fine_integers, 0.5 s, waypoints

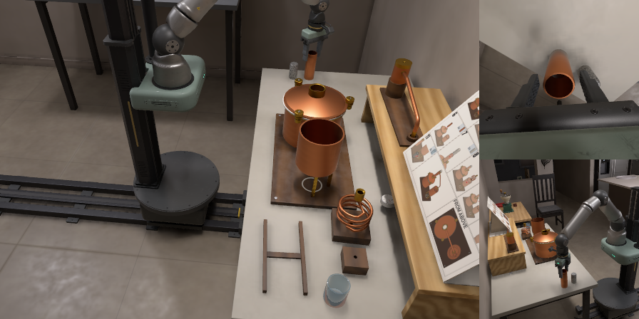R 588 233 806, -1 0 -100, -77 -64 1, 62. Base. Camera 431 -1342 1596, -7 74 -67, 99 10 1
58789,23273,80616,28402,-13352,-88,6246,0,0,0

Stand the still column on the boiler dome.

58787,23297,79195,28387,-13387,-50,6246,-3,2,0
